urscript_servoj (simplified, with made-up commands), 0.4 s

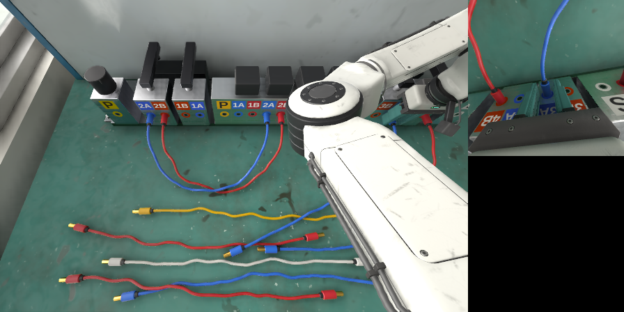R joints -17 65 81 86 -57 -93 -64, 806 -250 85, 14 -1 -99, 1 100 0, 30. Torso joints 586. Base. Head 0 67. Camera 501 195 542, 39 0 -92, 0 -100 0
servoj([-0.2963, 1.1284, 1.4075, 1.4995, -0.9889, -1.6225, -1.1239])
rq_move(173)
set_torso([0.586])
set_base([0.000, 0.000, 0.0000])
set_head([-0.0011, 1.1707])

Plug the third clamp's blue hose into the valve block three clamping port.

servoj([-0.4367, 1.1534, 1.4612, 1.7354, -1.0424, -1.6967, -1.0759])
set_torso([0.588])
set_base([0.000, 0.000, 0.0002])
